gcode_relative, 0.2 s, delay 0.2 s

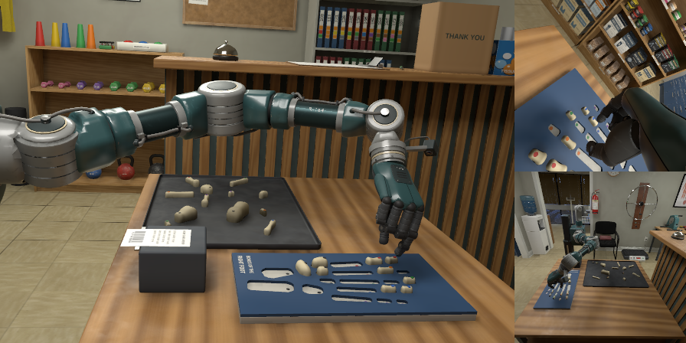R -10 -755 85, -2 17 -98, -99 -14 -1, 19, tips 15 23 125, 15 71 126, 6 43 74, -10 40 66, -21 39 60. Base. Camera -770 -388 413, 96 -15 -26, -14 -99 6

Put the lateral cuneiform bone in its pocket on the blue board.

G91 G1 X60.6 Y18.7 Z-0.3 A-1.0 B-0.3 C16.0 S20.8
